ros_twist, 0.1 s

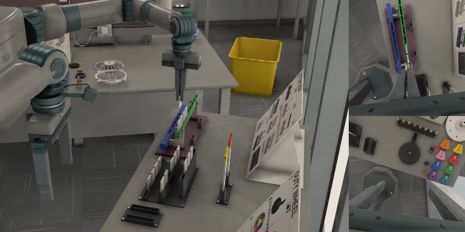R 363 -381 333, 0 0 -100, 0 -100 0, 128. L 580 306 216, 0 0 -100, 99 -17 0, 4. Base. Camera 682 -1197 921, -7 88 -46, 100 9 2

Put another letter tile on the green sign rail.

right_twist: {linear: {x: 0.000, y: 0.000, z: 0.000}, angular: {x: 0.00, y: 0.00, z: 0.00}}
right_gripper: {position: 0.128}
left_twist: {linear: {x: 0.048, y: 0.203, z: -0.017}, angular: {x: 0.00, y: 0.00, z: 0.00}}
left_gripper: {position: 0.000}
cmd_vel: {linear: {x: 0.000, y: 0.000}, angular: {z: 0.00}}
